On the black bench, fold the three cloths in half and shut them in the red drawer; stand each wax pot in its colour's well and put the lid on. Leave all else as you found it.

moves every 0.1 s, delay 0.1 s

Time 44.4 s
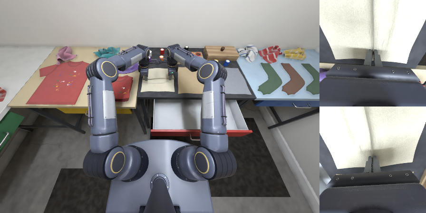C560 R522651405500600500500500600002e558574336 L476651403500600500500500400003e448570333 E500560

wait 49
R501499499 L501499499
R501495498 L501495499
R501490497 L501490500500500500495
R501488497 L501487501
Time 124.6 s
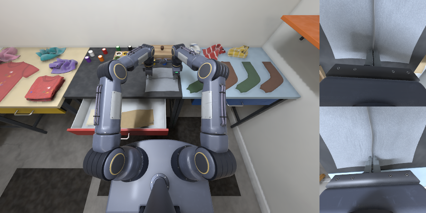C560 R529651406500600500500500600002e554572335 L482651405500600500500500400002e453573335 E500560

R500486497 L500486499
R500486497 L500486500
R500486498 L500486500
R499485499 L500485499501500500500
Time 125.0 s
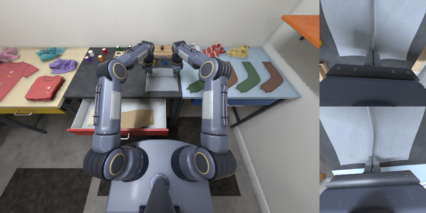C560 R529645406500600500500500600002e554568333 L482645406500600500500500400002e453571334 E500560

R499484499501500500500 L499483499
R500482499502500500500 L499482499502500500500
R500480499503500500500 L500481499
R500479499503500500500 L500479500503500500500
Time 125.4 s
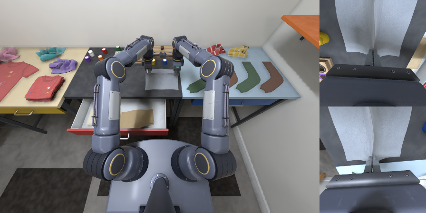C560 R529639406500600501500499600002e554566331 L482639406500600502500502400002e453568332 E500560

R500479500503500500500 L500479500503500500500
R500480500502500500500 L500479499503500500500
R500479500503500500500 L500479499503500500500
R500481499503500500500 L500481499503500500500
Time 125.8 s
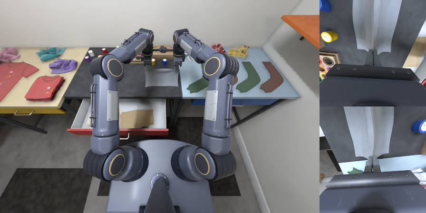C560 R529629406500600506500494600002e554561329 L482629406500600506500506400002e453563330 E500560

R500481499503500500500 L500481500503500500500
R500483500503500500500 L500483500502500500500
R500485500 L499485499502500500500
R500487499502500500500 L499488499502500500500
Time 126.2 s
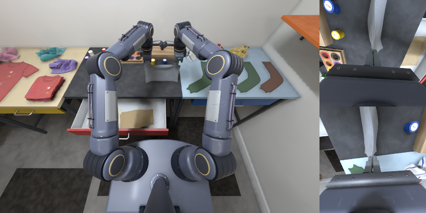C560 R529621406500599510500490599002e555557326 L482620407500600510500510400002e453560328 E500560

R500490499 L500491499502500500500
R500497498 L500496498
R500503498 L500503497
R500507497 L500507497
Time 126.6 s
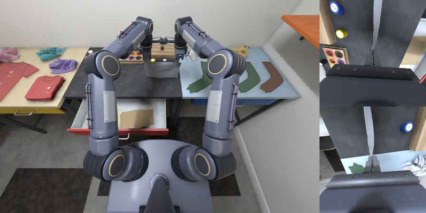C560 R529616406500599512500488599002e555556325 L482616406500599512500512401002e452557326 E500560

R500509496 L500509496
R500509495 L500510496
R500510495 L499510495
R501513491501500500500 L499512491
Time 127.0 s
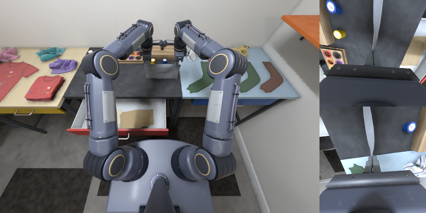C560 R529619405500599512500488599002e556555324 L482620405500599512500512401002e451557326 E500560

R500516486502500500500 L500515486501500500500
R500516483502500500500 L500517483503500500500
R500518480502500500500 L500518480503500500500
R500518480503500500500 L499518480502500500500
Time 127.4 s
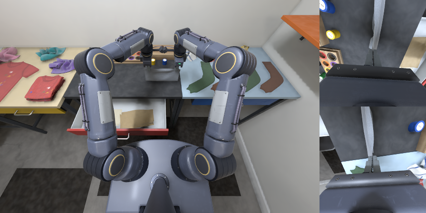C560 R529627399500599514500486599002e559550320 L482627399500599515500515401002e447551321 E500560

R500518480503500500500 L500518480503500499500
R500518480503500500500 L500518480503500499500
R499518480503500500500 L499518480503500500500
R499517481504500500500 L500517481504500500500
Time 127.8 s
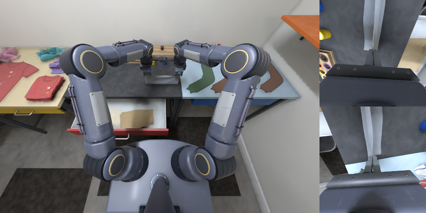C560 R529634392500598518500482598002e561546316 L482634392501598518500518402002e445548318 E500560

R500517481504500500500 L500517481504500500500
R500516481504500500500 L500517481504500500500
R500515482504500500500 L500516482504500500500
R500513482504500500500 L500513482504500500500
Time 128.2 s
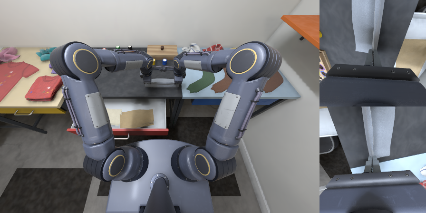C560 R529641384500597524500476597002e562543312 L482641384500597524500524403002e444544314 E500560

R500512482504500500500 L500511482504500500500
R500511483504500500500 L500510482504500500500
R499510483504500500500 L500510483504500500500
R500509485503500500500 L500509485503500500500
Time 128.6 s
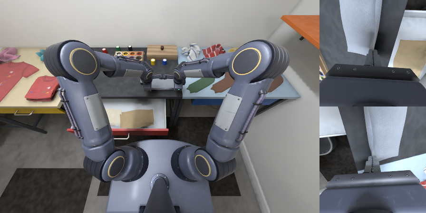C560 R529646376500595530500470595002e561540308 L482646376500595530500530405002e446541310 E500560

R500507488503500500500 L499507488503500500500
R500504493 L500504493
hold
hold
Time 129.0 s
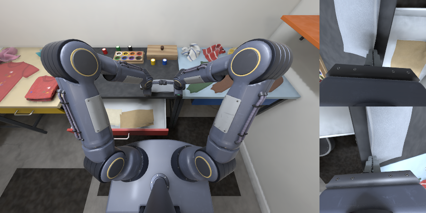C560 R529649372500594534500466594002e558538306 L482649372501594534500534406002e449538307 E500560

hold
hold
R500495494499500500500 L499495494499500500500
R500489489497500500500 L499489489497500500500
R500484485496500500500 L500485485496500500500
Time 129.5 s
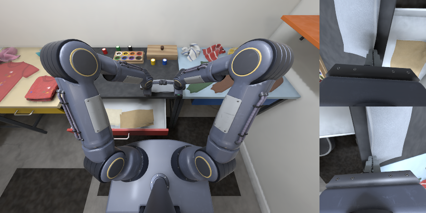C560 R529648371500594533500467594002e559537305 L482648371500594534500534406002e448538306 E500560

R500483483495500500500 L500483483495500501500
R500482481495500500500 L500481482495500501500
R499482481495500500500 L500481482495500500500
R497480482494500500500 L498481482494500500500
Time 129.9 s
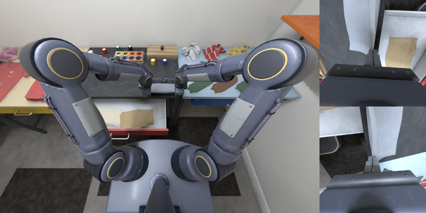C560 R529640364500596527500473596002e564534299 L482640364500596527500527404002e443535301 E500560

R495480482494500500500 L495481481494500500500
R494480482494500500500 L493480481493500500500
R492480482493500500500 L492480482493500500500
R491483484493500500500 L492483484494500500500
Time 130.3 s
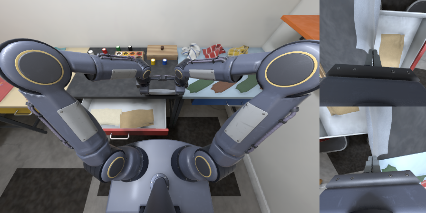C560 R527631356500598518500482598002e567531293 L480631356500598518500518402002e438532295 E500560

R489487487495500500500 L490487488495500500500
R485494492496500500500 L484493493496500500500
R479499498497500500500 L478499497497500500500
R474502501498500500500 L473502500497500500500
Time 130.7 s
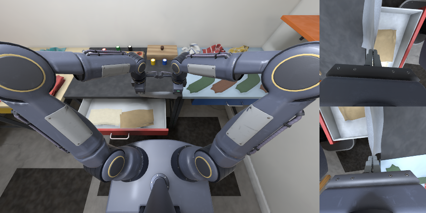C560 R522625351500599510500490599002e566531292 L475625351500599510500510401002e434530290 E500560

R470502501498500500500 L471503501
R470502500498500500500 L470502501498500500500
R471502500 L471502500
R475503501499500500500 L475502501499500501500
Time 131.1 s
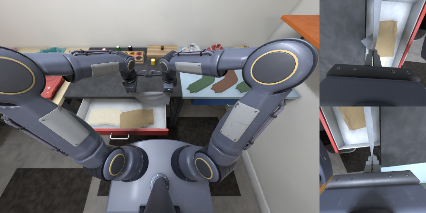C560 R510626351500600507500493600002e559533298 L463626352500600507500507400002e429531287 E500560

R479504501 L480504501
R488510503 L488510503
R496517504 L495517504500500500500
R499524505 L498524505
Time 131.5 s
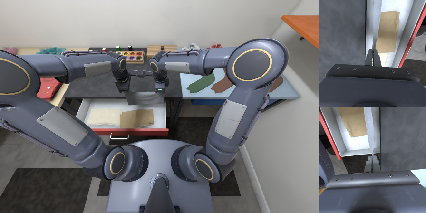C560 R501629353500600506500494600002e552536304 L454629353500600506500506400002e427532288 E500560

R499528505 L499528505
R499530505 L499530505
R499532505 L499532504
R499531504 L499530503
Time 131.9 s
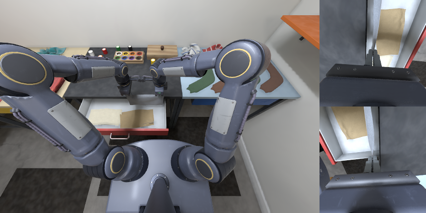C560 R500639355500600506500494600002e549539308 L453640355500600505500505400002e428534295 E500560

R500528501 L500527502
R501524495 L500524496
R501520490 L500521490
R500519484 L500519484
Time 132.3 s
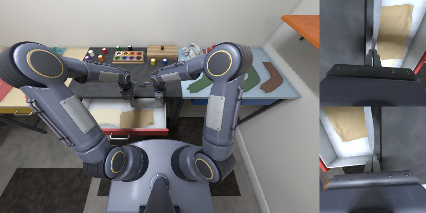C560 R500653355500600505500495600002e545544314 L453653355500600505500505400002e429539303 E500560

R500518481 L500518482
R500518480 L501518480
R500518481 L501517481
R501517481499500500500 L500516482
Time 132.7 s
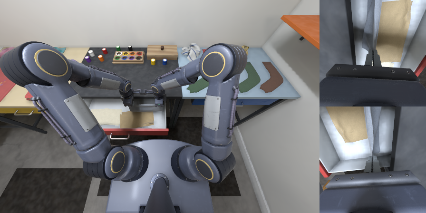C560 R500660348500600506500494600002e543544314 L453660348500600505500505400002e430539304 E500560

R500516482 L500516482499500500500
R500516482 L501516482
R501515482499500500500 L500516482
R501515482 L500515482499500500500
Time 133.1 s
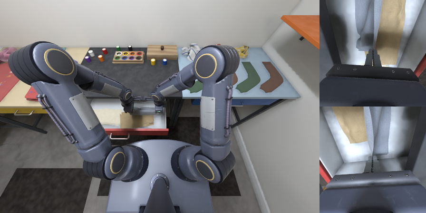C560 R500667341500600505500495600002e538545314 L453667341500600505500505400002e432540306 E500560

R500514483 L500514483
R500513484499500500500 L500513484499500500500
R500511485498500500500 L501512485498500500500
R501511486498500500500 L501511486
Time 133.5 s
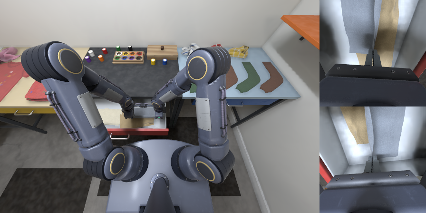C560 R500673333500600503500497600002e534546314 L452673334500600503500503400002e436542309 E500560

R500511486 L500511485498500500500
R500509488499500500500 L500509488
R500507490498500500500 L500507490499500500500
R501504494 L501504494
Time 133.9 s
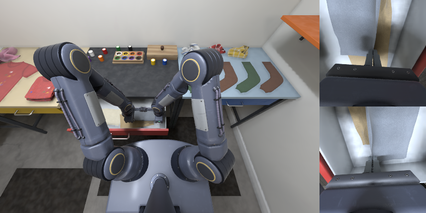C560 R500677328500600501500499600002e530548315 L452677328500600501500501400002e439544313 E500560

hold
hold
hold
R500502499500500500514 L500501499500500500514
R500502498500500500531 L500502498500500500531
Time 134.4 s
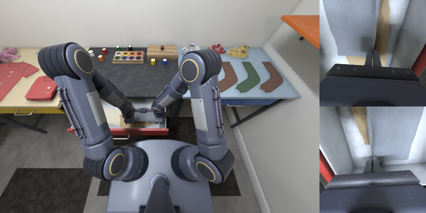C560 R500678326500600500500500600002e530549315 L452678327500600500500500400002e440544313 E500560

R500502497 L501502497
R501500497501500500528 L501500497500500501524
R501493498 L500493498
R500484499 L500485499500500500500
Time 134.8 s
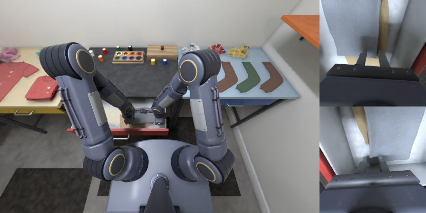C560 R500677326501600500500500600034e529547314 L453677326500600500500500400034e440543312 E500560

R500477499 L500477499
R500473499500500500503 L501472499500500500503
R500470499 L501470499
R501472499 L501472499
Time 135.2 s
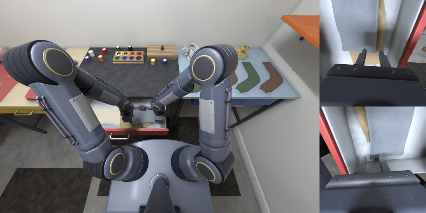C560 R500665326500600501500499600037e538541309 L453665326500600500500500400037e432536300 E500560

R501476500 L500476499
R501481500 L500481500
R500490499 L501490500
hold
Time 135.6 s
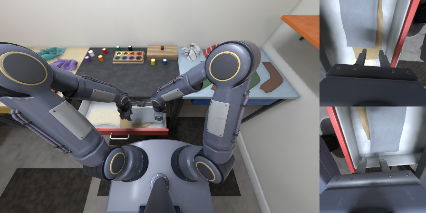C560 R500657326500600501500499600037e543537305 L452657326500600500500500400037e429533292 E500560

hold
hold
R503495501500502501503 L492499493500500500497
R506489502500504501505 L483497487500500500492
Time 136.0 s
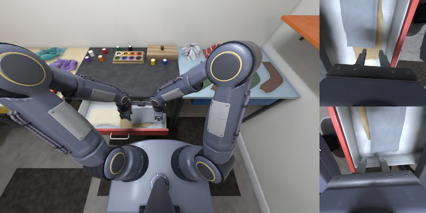C560 R500656326500600500501500600037e543537305 L452657326500600500500500400037e429533291 E500560

R509485502500505500500 L476495482
R511483503500506499506 L472495479500500500490
R511481504500507500500 L468495477
R512480504500508500500 L465494476500500500496
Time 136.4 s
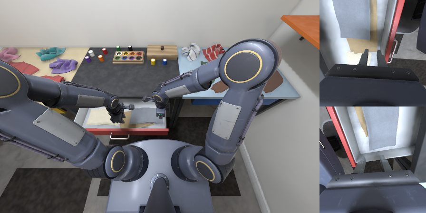C560 R504649327500600500509500600044e549534301 L441654318500600500500500400025e424530282 E500560

R512483504500508500500 L465494475
R514485506500509500504 L464494474500500501495
R517491507500510500500 L466495475
R520495508500512500500 L467497476500500500495
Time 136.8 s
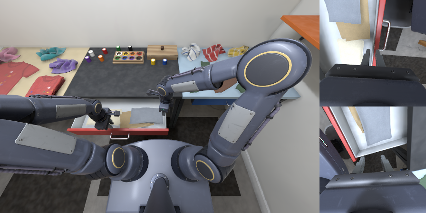C560 R510641331500600500524500597048e557531295 L424651306500600500500500400016e421528262 E500560

R523497508500513500500 L469502478
R526497509500514500503 L471508480500500501497
R528498511500515500500 L474512481
R527498511500514500500 L479514484
